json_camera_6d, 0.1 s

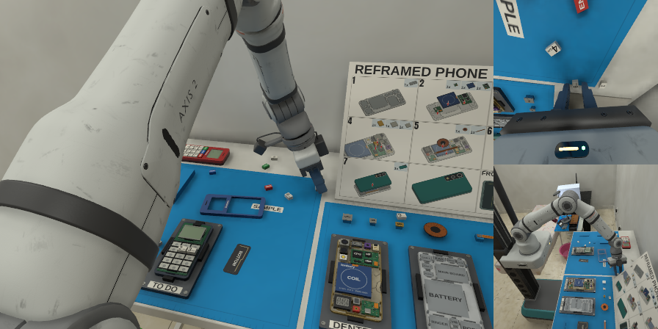R 168 44 840, 43 75 50, -2 -54 84, 22. Camera 518, -6 -84 -54
{"arm": {"position": [0.168, 0.044, 0.840], "rotation": [-0.904, 0.367, 0.218, -0.019, -0.544, 0.839], "gripper": 0.022}}

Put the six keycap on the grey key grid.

{"arm": {"position": [0.167, 0.043, 0.839], "rotation": [-0.904, 0.366, 0.219, -0.017, -0.545, 0.839], "gripper": 0.008}}
